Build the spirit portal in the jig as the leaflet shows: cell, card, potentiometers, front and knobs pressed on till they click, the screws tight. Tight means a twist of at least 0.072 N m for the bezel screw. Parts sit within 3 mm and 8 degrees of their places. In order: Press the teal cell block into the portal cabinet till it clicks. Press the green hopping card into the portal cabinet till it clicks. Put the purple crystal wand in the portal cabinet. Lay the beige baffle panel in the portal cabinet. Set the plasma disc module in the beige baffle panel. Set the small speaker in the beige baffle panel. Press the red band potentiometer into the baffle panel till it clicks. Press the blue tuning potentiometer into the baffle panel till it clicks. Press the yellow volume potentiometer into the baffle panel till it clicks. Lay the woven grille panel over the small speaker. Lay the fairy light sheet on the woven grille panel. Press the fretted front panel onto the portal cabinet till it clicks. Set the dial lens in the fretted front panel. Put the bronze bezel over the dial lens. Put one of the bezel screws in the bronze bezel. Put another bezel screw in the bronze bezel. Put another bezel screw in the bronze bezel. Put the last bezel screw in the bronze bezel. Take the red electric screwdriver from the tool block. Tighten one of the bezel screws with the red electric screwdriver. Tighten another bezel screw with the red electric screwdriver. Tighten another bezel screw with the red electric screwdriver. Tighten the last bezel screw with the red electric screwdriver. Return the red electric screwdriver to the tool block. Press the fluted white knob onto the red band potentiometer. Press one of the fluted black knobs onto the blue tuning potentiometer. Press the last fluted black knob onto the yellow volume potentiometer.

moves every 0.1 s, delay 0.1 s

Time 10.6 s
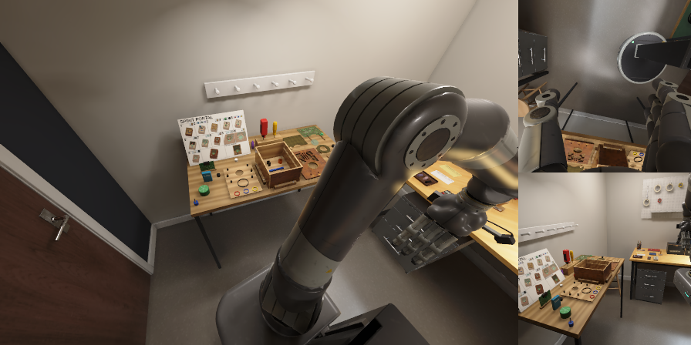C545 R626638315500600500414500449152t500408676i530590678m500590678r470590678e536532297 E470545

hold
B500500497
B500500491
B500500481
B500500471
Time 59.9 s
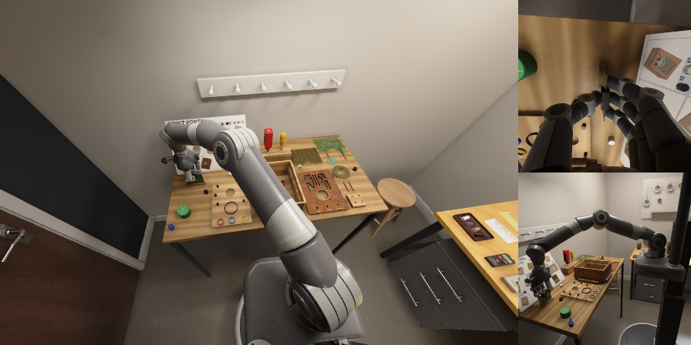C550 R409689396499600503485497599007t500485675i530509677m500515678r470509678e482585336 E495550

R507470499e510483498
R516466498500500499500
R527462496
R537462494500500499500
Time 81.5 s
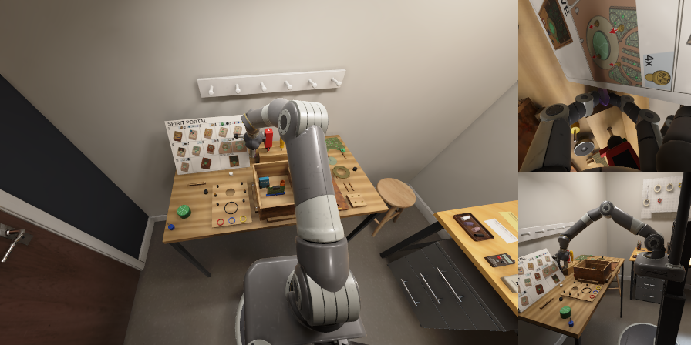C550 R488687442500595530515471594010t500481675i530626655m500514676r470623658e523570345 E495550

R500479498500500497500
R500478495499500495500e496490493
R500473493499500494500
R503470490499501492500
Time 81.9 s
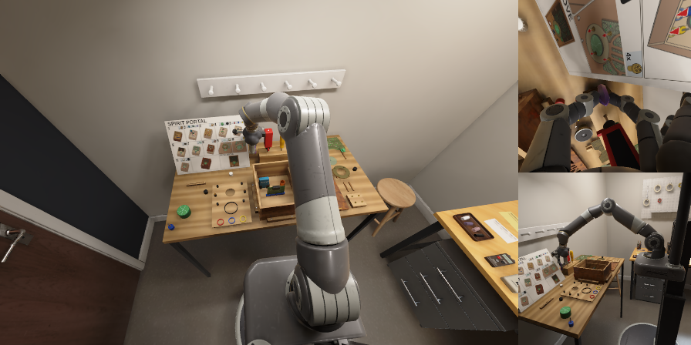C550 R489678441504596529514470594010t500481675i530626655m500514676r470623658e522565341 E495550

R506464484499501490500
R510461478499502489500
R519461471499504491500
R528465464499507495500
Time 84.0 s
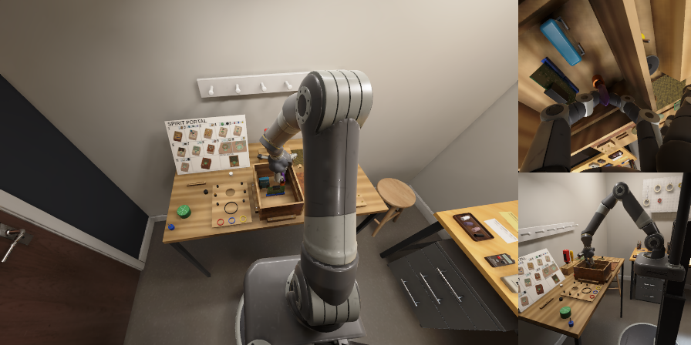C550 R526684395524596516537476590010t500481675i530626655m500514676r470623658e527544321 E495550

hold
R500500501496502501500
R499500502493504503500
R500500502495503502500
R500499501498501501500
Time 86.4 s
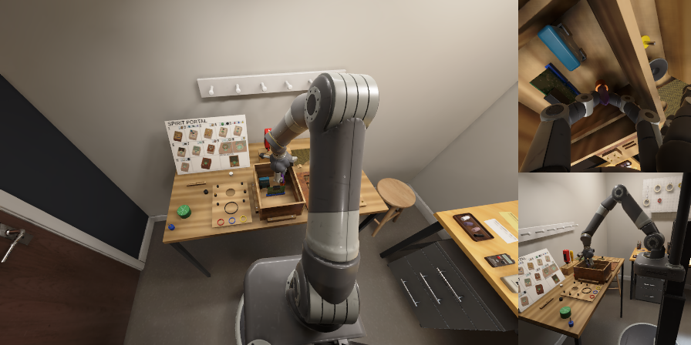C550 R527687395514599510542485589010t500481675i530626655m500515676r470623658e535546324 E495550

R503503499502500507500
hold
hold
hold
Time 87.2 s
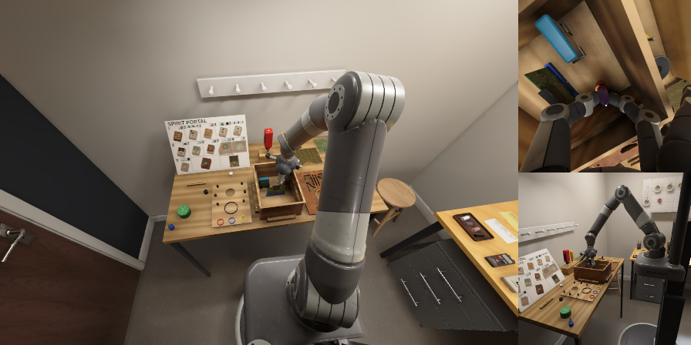C550 R528690395503599513544487589010t500481675i530626655m500514676r470623658e542546323 E495550

hold
hold
hold
Rt500529485m500460476
Rt500510496m500485494r500501499
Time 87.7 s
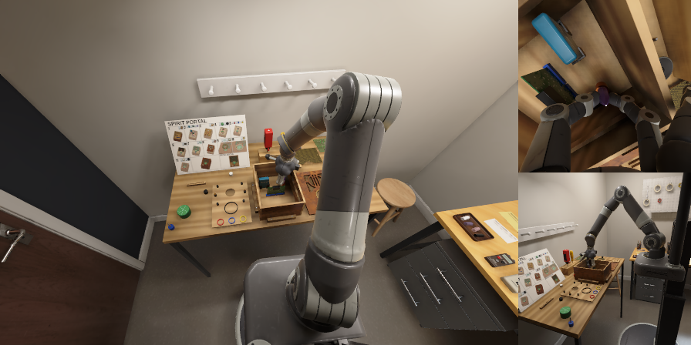C550 R528691395503599513544487589010t500481675i530626655m500515676r470623658e542547324 E495550

Rt500499500m500500501r500501500
Rt500498500m500502500
hold
Rm500500499
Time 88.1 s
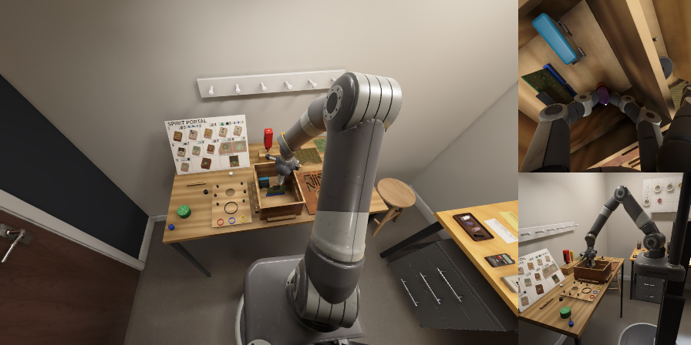C550 R528691395503599513544487589015t500478675i530626655m500517677r470623659e542547324 E495550

R501499500
R501494500
R501486500
R500477500t500501499
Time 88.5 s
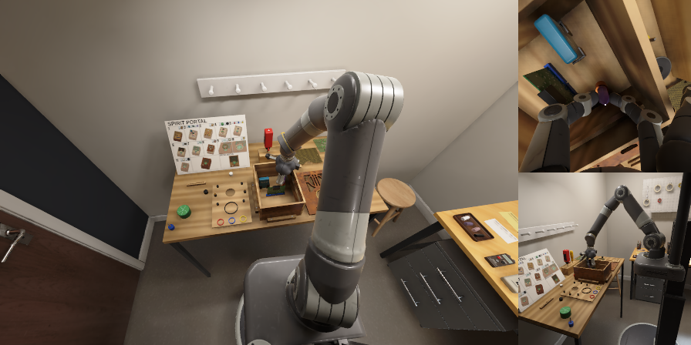C550 R528689395503599513544487589016t500478675i530626655m500517676r470623659e542546323 E495550

R499470499
R500466500
R500466500
R500473500m500498499
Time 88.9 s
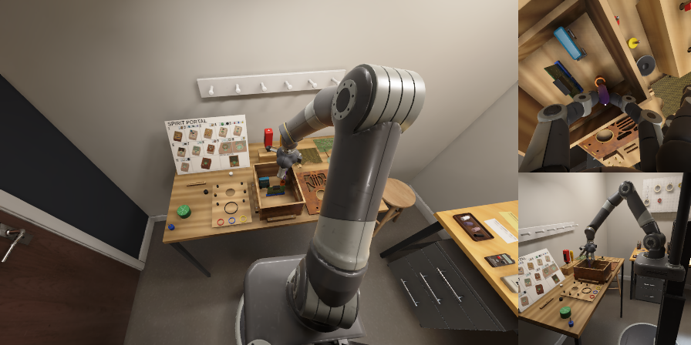C550 R528676395503599514544487589016t500478674i530626655m500517676r470623659e542541316 E495550

R500480500t500501500
R500489501
hold
hold
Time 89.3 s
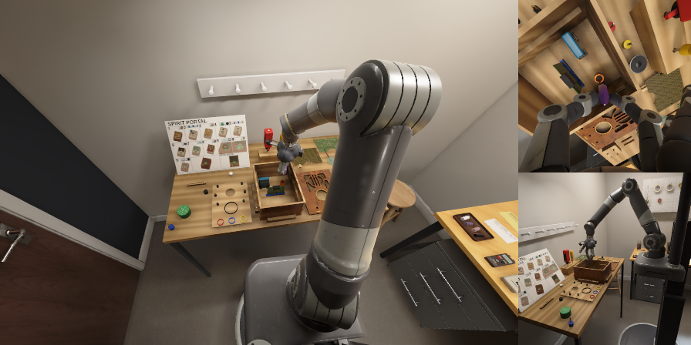C550 R528668395503599513544487589015t500478675i530626655m500517676r470623659e542537311 E495550

Rm500498500
Rt500502499
hold
hold
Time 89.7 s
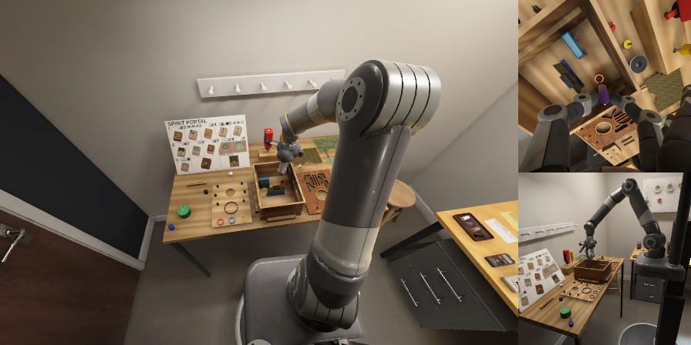C550 R528668395503599513544487589015t500478675i530626655m500517677r470623659e542537311 E495550

hold
hold
hold
R499507500500499498500
R498514499500498495500t500502500
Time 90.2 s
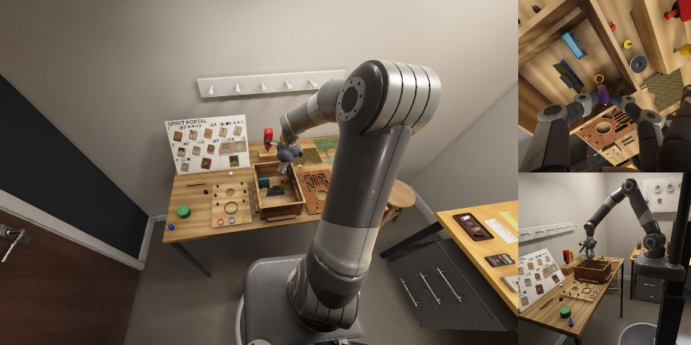C550 R528669395503599513544487589015t500479674i530626655m500517677r470623659e542537311 E495550

R496519500500497493500
R496521500500496493500m500497499
R497522499500496493500e490509514
R497519500501496493500
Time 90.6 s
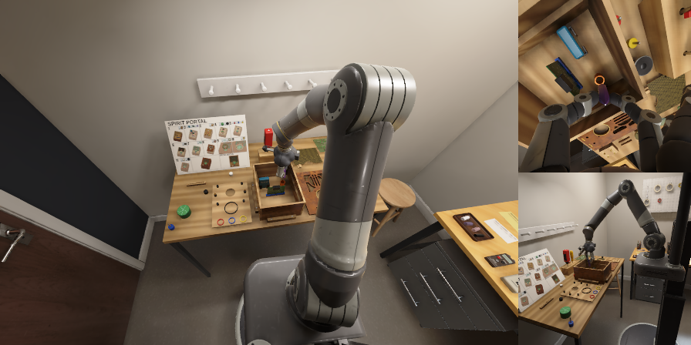C550 R527676395511599513539484591015t500479675i530626655m500517677r470623659e537540316 E495550

R498514500501497494500
R497510499500498496500m500497498
R499505499
Rt500501499
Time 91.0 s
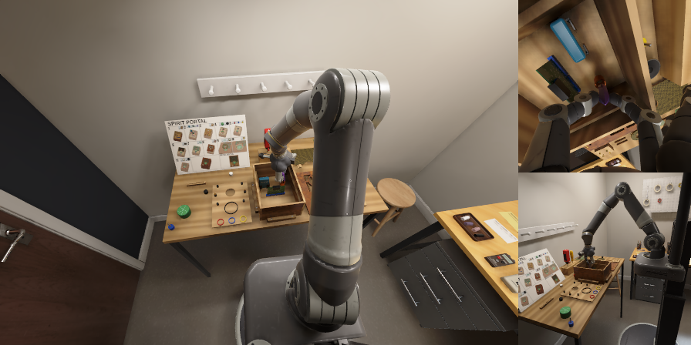C550 R526683395518597514534480592014t500479675i530626655m500517676r470623659e533543320 E495550

hold
hold
hold
hold
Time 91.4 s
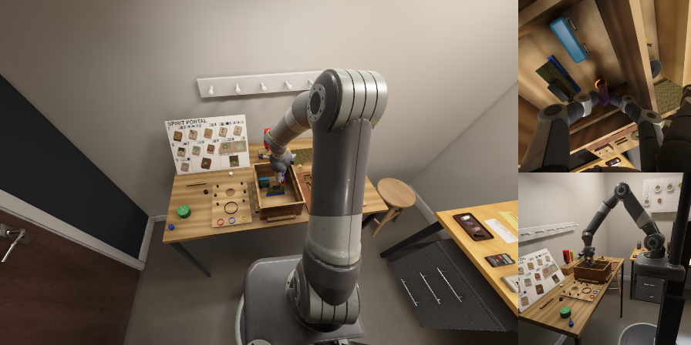C550 R526683395519597514533480592015t500478674i530626655m500516676r470623659e533543321 E495550

Rm500498500
hold
hold
Rt500502500
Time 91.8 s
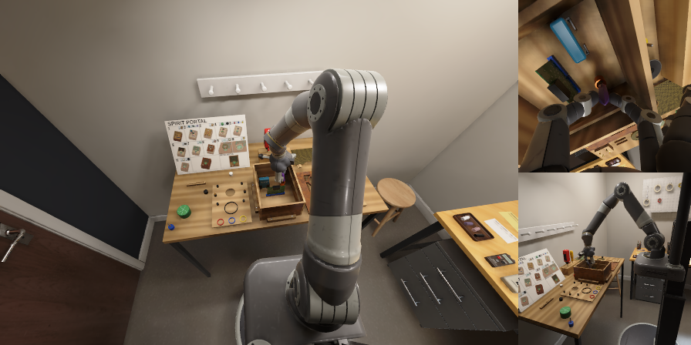C550 R526683395519597514533480592015t500478674i530626655m500517676r470623659e533543321 E495550

R500500500
R500500500499500500500
R500500501496500500500
R500501502495500500500
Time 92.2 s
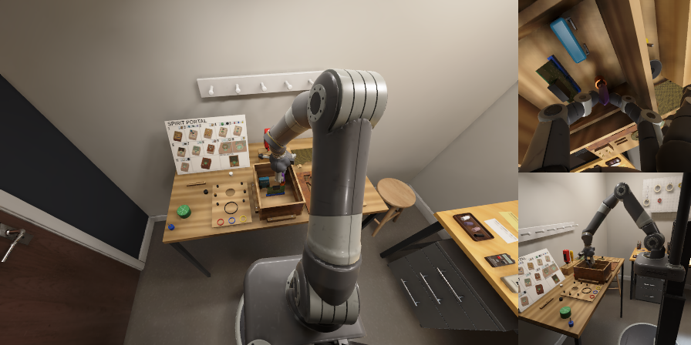C550 R526683395519597513533481592015t500479675i530626655m500517676r470623659e533544321 E495550

R500505501497500500500
R500506500t500502499
R500506499m500497499
R500504500
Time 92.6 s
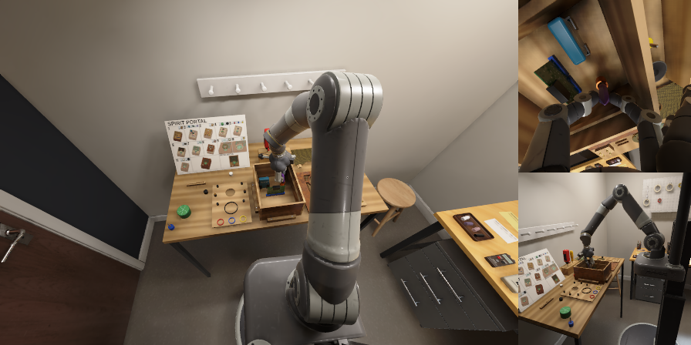C550 R526685395519598509533485593014t500479675i530626655m500517676r470623659e533546324 E495550

R499503500t500502499
R497501500
R497500499
R499501499499500503500
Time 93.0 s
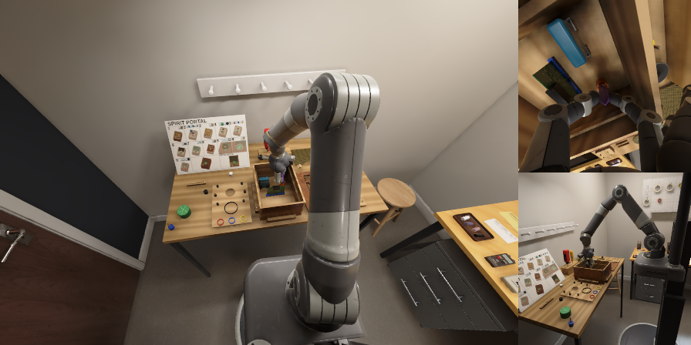C550 R525687395519598509533485593014t500479674i530626655m500517676r470623659e533546324 E495550

R505501500498500510500
R510502501498500514500
R511503501498500513500
R507503502499500510500t500502499
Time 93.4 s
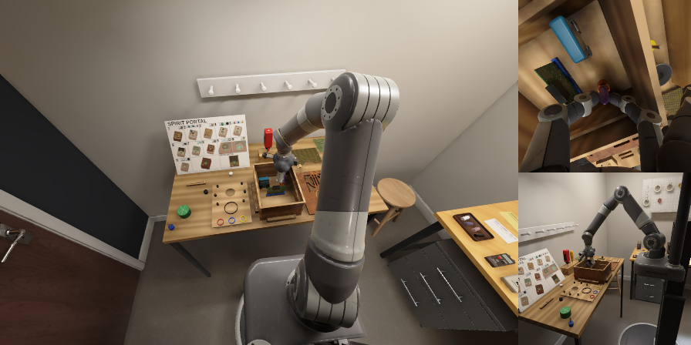C550 R527687395505600507535492593014t500479674i530626655m500517676r470623658e540547324 E495550

hold
R501500500
hold
hold
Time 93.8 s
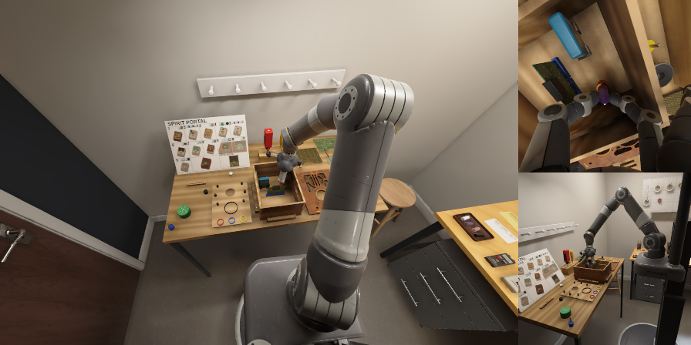C550 R528688395498600506535495593014t500479674i530626655m500517676r470623658e548548325 E495550

hold
R500503500
R500505500
R500506500
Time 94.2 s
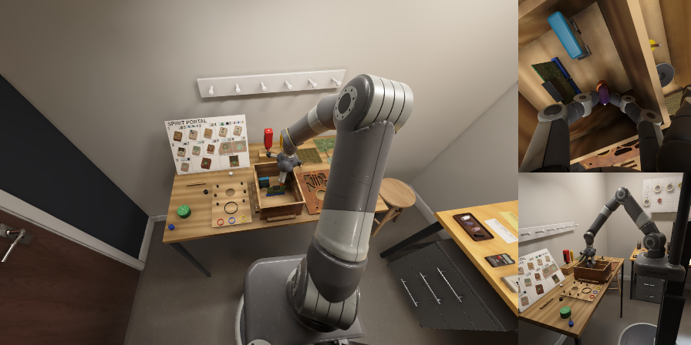C550 R528689395498600506535495593014t500479674i530626655m500517676r470623658e548548325 E495550

R500505500
R500503500
hold
hold
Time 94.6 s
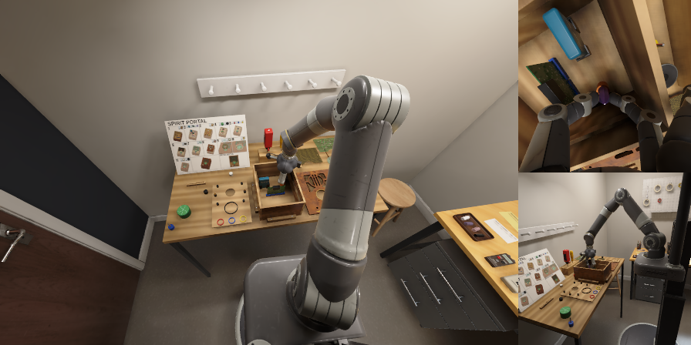C550 R528691395498600506535495593014t500479674i530626655m500517676r470623658e548549326 E495550

Rt500500499m500499499
Rt500499500
Rm500500499
hold
Rt500499500m500501499
hold
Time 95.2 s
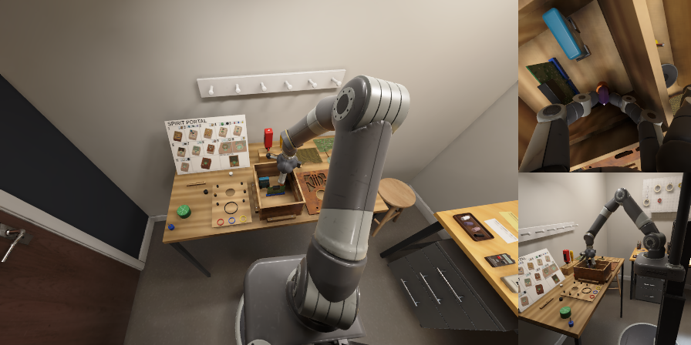C550 R528691395498600506535495593016t500478674i530626655m500517676r470623658e548549326 E495550

Rm500501500
hold
Rt500499500m500502501
Rt500490502m500505500
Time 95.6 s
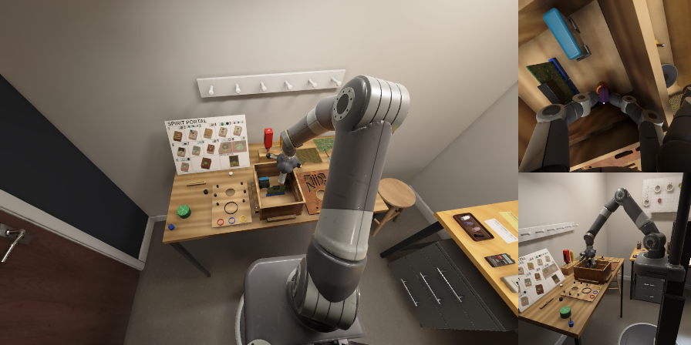C550 R528691395498600506535495593017t500477674i530626655m500517675r470623658e548549326 E495550

Rm500508499
Rm500511498
R501500500m500512499
hold
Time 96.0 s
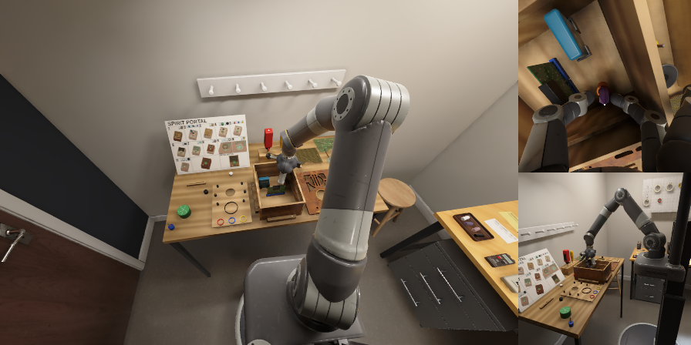C550 R528691395499600506535495593029t500469676i530626655m500522674r470623658e547549326 E495550

R502500500t500499500m500506503
R502500501m500499504
Rm500492503
Rm500490502
Rm500487500
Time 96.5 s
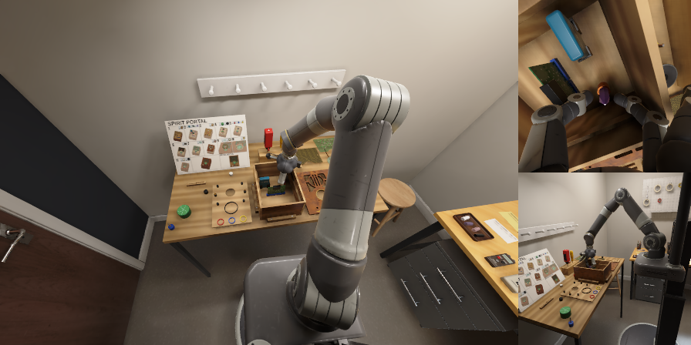C550 R528690395499600506535495594034t500467676i530626655m500525677r470623658e547549326 E495550

Rm500489498
Rm500498499
R499500500m500505499
Rm500512499
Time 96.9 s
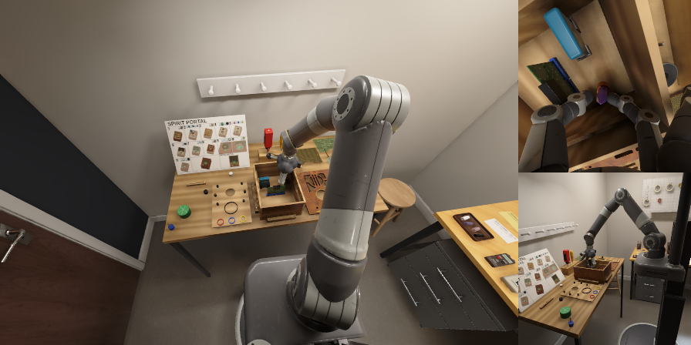C550 R529691395498600506535495593023t500467676i530626655m500513676r470623658e548549326 E495550

Rm500508501
Rm500503502
Rm500499503
R500500500501500500500m500497503
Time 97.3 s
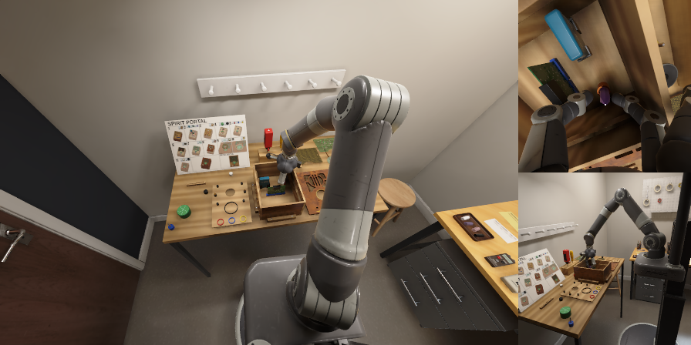C550 R528691395498600506535495593032t500467676i530626655m500523677r470623658e548549326 E495550

R500500501502500499500m500498501
R501500501504500499500
R501500501505500499500m500500499
R501500501504501498500
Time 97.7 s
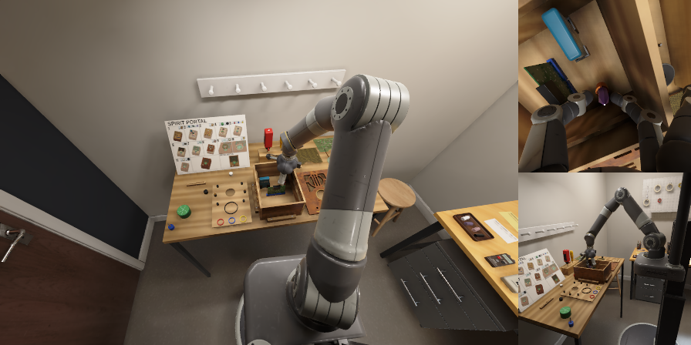C550 R529691396500599510535491593029t500467676i530626655m500520679r470623658e547548325 E495550

R500499501
R500497501502500499500
R500495501
R500492500
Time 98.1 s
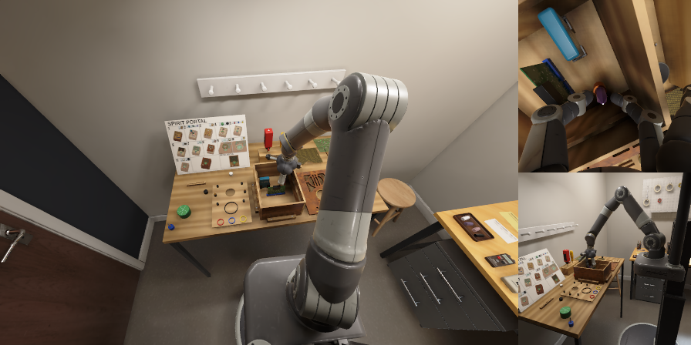C550 R529690396501599514536486592030t500467676i530626655m500520678r470623658e544547324 E495550

R500489500
R500486500
R500482499
R500476500
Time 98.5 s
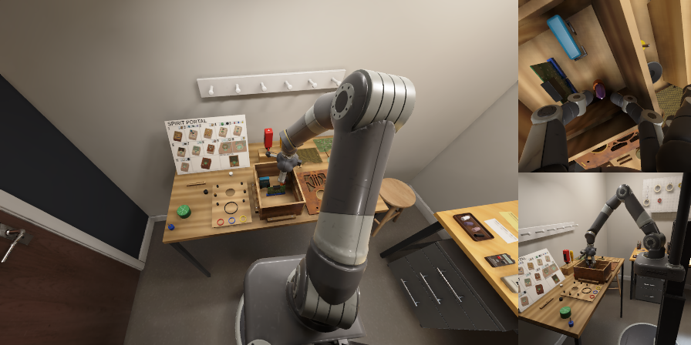C550 R529685396502599514535486592030t500467676i530626655m500521678r470623658e544545321 E495550

R500473500
R500473500
R500477500
R500482501e504495491
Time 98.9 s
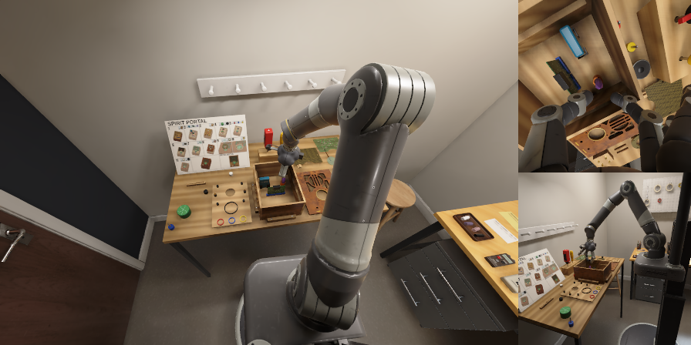C550 R529673396502599515536486592030t500467676i530626655m500521678r470623658e544540315 E495550

R500488501e504497495
R501494500
hold
hold
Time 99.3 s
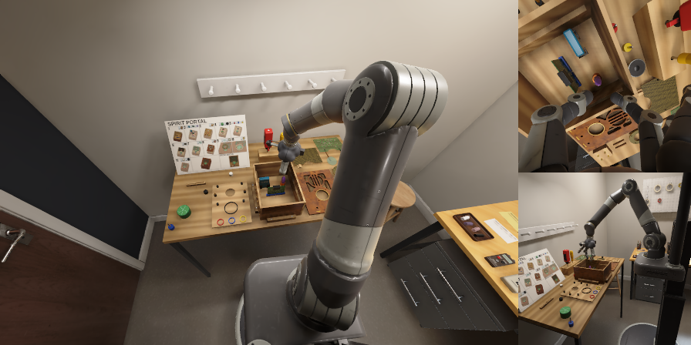C550 R529669396501599514535486592030t500467676i530626655m500521678r470623658e545538312 E495550

hold
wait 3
Rt500497501m500503501
Rt500483505m500520505
Rt500461506i500499501m500545506r500501499
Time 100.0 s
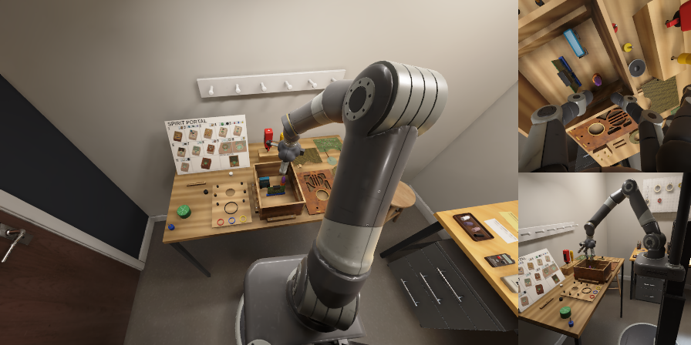C550 R529669396501599514535486592032t500466677i530626655m500522679r470623658e545538312 E495550

Rt500447500m500560500
Rm500552495
Ri500499501r500502498
Rt500485495
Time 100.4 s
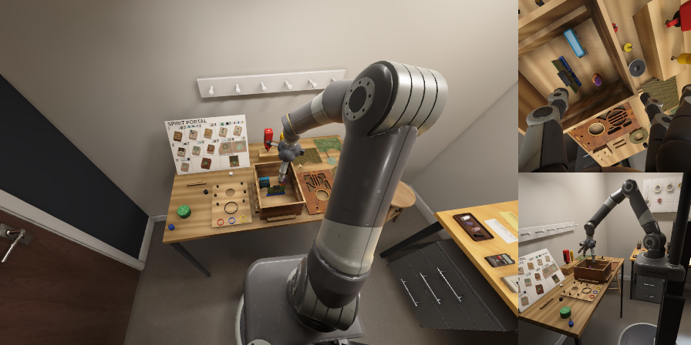C550 R529669396501599514535486592142t500417680i530625656m500583681r470623659e545538312 E495550

hold
Rt500495498r500503497
R498499499500503500500t500506499m500492500r500502498
R493498497500507500500t500511499m500488499
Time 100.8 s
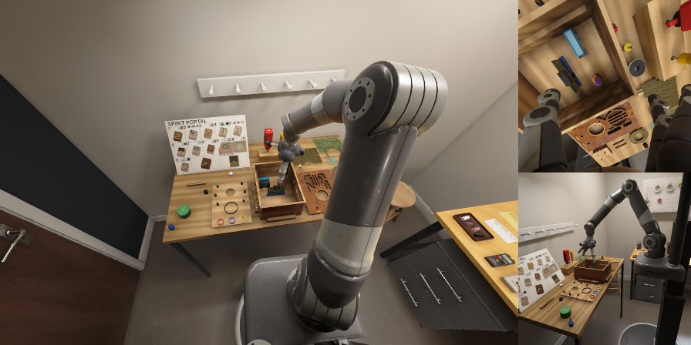C550 R529669396502599514536486592152t500408676i530625657m500590679r470622659e545538312 E495550

R488497495499512499500t500510499
R485496494499516499500t500509499m500490499
R483495494500518499500t500508500m500489500
R482495493500519498500t500507500m500488500
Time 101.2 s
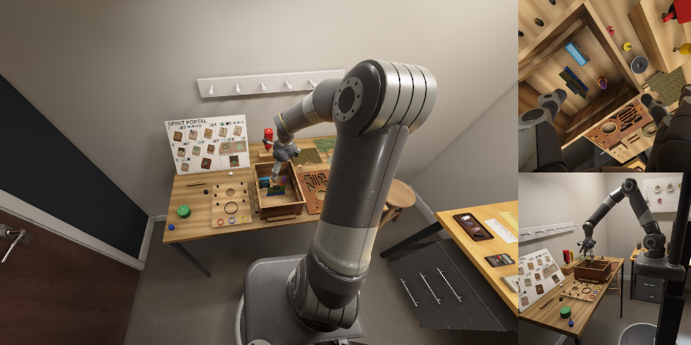C550 R524667394505599513554487583131t500421676i530625657m500575678r470622660e540537311 E495550

R481496493499519498500t500507500m500488500
R481496494499520499500t500507499m500488500
R482496494499520499500t500507499m500488500
R482496493499519499500t500507499m500488500
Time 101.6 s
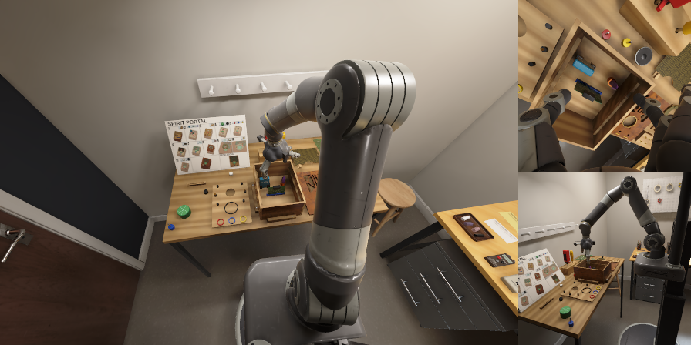C550 R516666391511599509576486563108t500429676i530625657m500561678r470622660e533537310 E495550

R481497493499519499500t500508500m500488500
R481499494499520499500t500509500m500488495
R481499494499520499500t500510500m500488490
R482499494499519499500t500510500m500487483
